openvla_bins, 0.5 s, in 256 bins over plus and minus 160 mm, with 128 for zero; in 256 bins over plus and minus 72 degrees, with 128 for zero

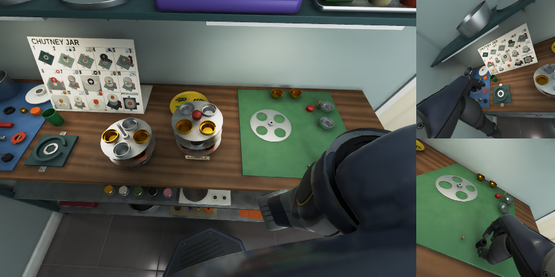R 429 89 668, -14 52 84, 13 -83 54, 11, tips 15 28 124, 16 66 125, 6 43 74, -10 40 66, -21 39 59. L -512 -33 333, 0 54 84, 38 77 -50, 96, tips 15 12 123, 21 -106 124, 4 -106 125, -13 -107 122, -28 -104 102. Base. Head -22 57. Camera 656, 0 -54 -84

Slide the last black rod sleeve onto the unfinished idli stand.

128 130 131 128 128 129 1 128 132 128 128 123 128 128 128 128 128 128 128 128 128 128 128 128 128 128 128 128 255 128 128 128 128 128 128 128 128 128 128 128 128 128 128 128 128 128 128 128 128
